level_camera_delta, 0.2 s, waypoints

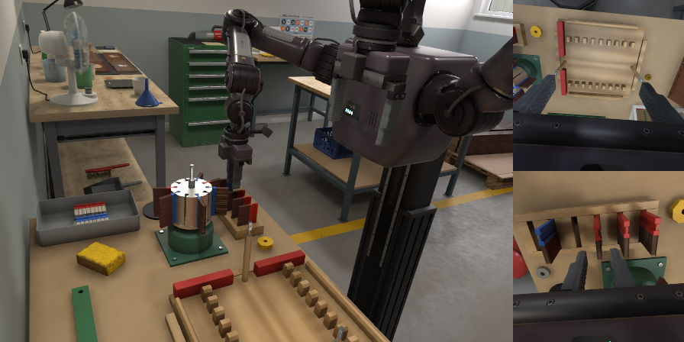R -21 488 954, 0 100 0, 45 0 -89, 29. L 182 186 600, 0 100 0, 46 0 -89, 110. Base. Camera 609, 4 43 90, 100 -9 0

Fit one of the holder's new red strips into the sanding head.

R500506500500500500500 L500500500 B500500500
